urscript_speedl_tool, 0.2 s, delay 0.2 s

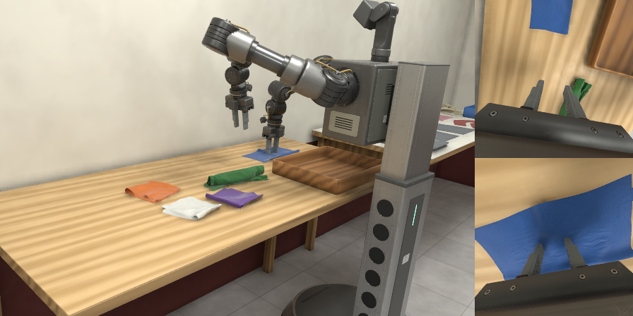R 198 530 1958, 0 100 0, 67 0 74, 42. L 40 364 1712, 14 98 15, 74 0 -68, 39. Base. Camera 1346, 2 28 96, 100 -7 0

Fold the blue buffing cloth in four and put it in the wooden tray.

speedl(in_tool([0.000, 0.000, 0.014, 0.00, 0.00, 0.00]), a=5) # right
rq_move(159) # right
speedl(in_tool([0.000, 0.000, 0.000, 0.00, 0.00, 0.00]), a=5) # left
rq_move(165) # left
set_base([0.000, 0.000, 0.00])
